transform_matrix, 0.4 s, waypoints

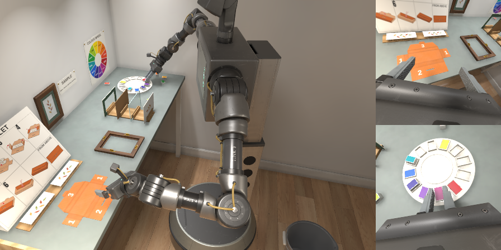R 406 -667 54, 62 15 -77, 22 -97 0, 21. L 497 342 141, 61 -58 -54, -70 -72 -2, 110. Base. Camera 288 1065 961, -8 -79 -61, -100 8 3
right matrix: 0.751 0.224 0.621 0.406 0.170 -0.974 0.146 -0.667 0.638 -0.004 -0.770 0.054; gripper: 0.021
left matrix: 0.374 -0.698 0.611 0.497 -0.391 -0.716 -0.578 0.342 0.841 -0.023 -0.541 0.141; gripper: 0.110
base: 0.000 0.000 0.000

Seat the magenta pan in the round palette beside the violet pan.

right matrix: 0.751 0.223 0.621 0.407 0.170 -0.975 0.145 -0.668 0.638 -0.004 -0.770 0.039; gripper: 0.015
